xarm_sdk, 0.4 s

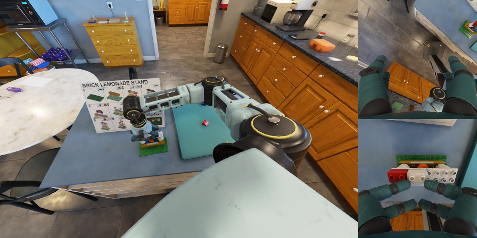R 432 -120 111, -1 -1 -100, -50 -86 2, 20, tips 19 -18 109, 19 18 109, -19 10 105, -19 -9 105. L 354 354 565, 0 0 -100, 0 -100 0, 112, tips 19 66 131, 19 -66 131, -19 -66 131, -19 66 131. Base. Head -41 52. Camera 109 -49 646, 46 -40 -79, -66 -75 0
right.set_servo_cartesian([432.0, -120.4, 111.3, 178.9, 0.3, -30.1])
right.set_gripper_position(150)
right.move_thumb(18.6, -18.0, 109.4)
right.move_index(18.6, 17.9, 108.9)
right.move_middle(-18.6, 9.6, 104.8)
right.move_ring(-18.6, -9.2, 104.6)
left.set_servo_cartesian([354.3, 354.4, 564.8, 179.9, 0.1, 0.0])
left.set_gripper_position(850)
left.move_thumb(18.6, 66.1, 131.1)
left.move_index(18.6, -66.1, 131.0)
left.move_middle(-18.6, -66.1, 131.0)
left.move_ring(-18.6, 66.1, 131.1)
base.move(0.0, 0.0, 0.0)
head.move(-41.4, 52.4)

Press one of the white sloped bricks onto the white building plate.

right.set_servo_cartesian([431.5, -119.6, 108.5, 178.9, 0.4, -30.0])
right.set_gripper_position(37)
right.move_thumb(18.6, -11.9, 106.1)
right.move_index(18.6, 8.5, 102.8)
right.move_middle(-18.6, 9.8, 104.5)
right.move_ring(-18.6, -9.1, 104.2)
left.set_servo_cartesian([354.4, 354.5, 564.7, 179.9, 0.2, 0.0])
base.move(0.0, -0.1, 0.0)
head.move(-41.2, 52.4)
